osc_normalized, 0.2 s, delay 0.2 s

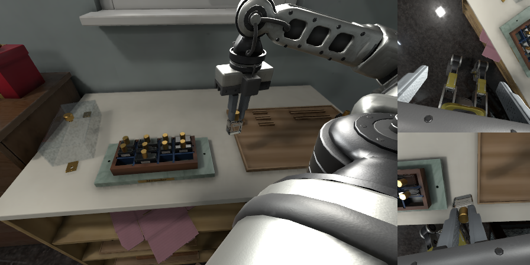R 277 -380 171, 0 0 -100, -51 -86 0, 15. L 360 99 379, 0 0 -100, 0 -100 0, 110. Base. Head -46 42. Camera 98 -60 429, 52 -53 -67, -72 -70 0

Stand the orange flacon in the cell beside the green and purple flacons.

[0.189, 0.282, 0.008, 0.008, -0.006, -0.080, 1.00, 0.000, 0.000, 0.000, 0.000, 0.000, 0.000, -1.00, 0.000, 0.000, 0.000, 0.000, 0.000]
